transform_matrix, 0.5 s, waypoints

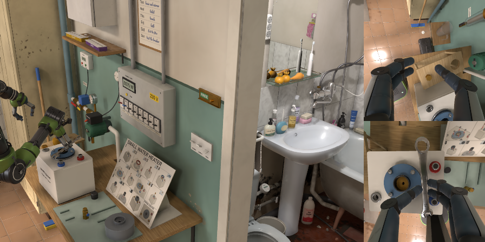R 535 24 284, 35 1 -94, -6 -100 -3, 8, tips 0 -12 144, 12 14 146, -12 13 146. L 549 439 322, 31 14 -94, 87 -44 22, 42, tips 0 30 146, 12 -28 146, -12 -29 147. Base. Camera -408 -1610 1207, 68 62 -40, 67 -74 1
right matrix: 0.934 -0.055 0.354 0.535 -0.062 -0.998 0.008 0.024 0.352 -0.030 -0.935 0.284; gripper: 0.008; thumb: 0.000 -0.012 0.144; index: 0.012 0.014 0.146; middle: -0.012 0.013 0.146
left matrix: 0.381 0.870 0.314 0.549 0.887 -0.439 0.141 0.439 0.261 0.224 -0.939 0.322; gripper: 0.042; thumb: 0.000 0.030 0.146; index: 0.012 -0.028 0.146; middle: -0.012 -0.029 0.147
base: 0.000 0.000 0.000

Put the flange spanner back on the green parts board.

right matrix: 0.765 0.556 0.326 0.437 0.575 -0.817 0.045 -0.097 0.291 0.153 -0.944 0.255; gripper: 0.000; thumb: 0.000 0.000 0.138; index: 0.012 0.005 0.143; middle: -0.012 0.003 0.142
left matrix: 0.381 0.870 0.313 0.550 0.887 -0.440 0.143 0.439 0.262 0.223 -0.939 0.322; thumb: 0.000 0.030 0.145; index: 0.012 -0.029 0.146
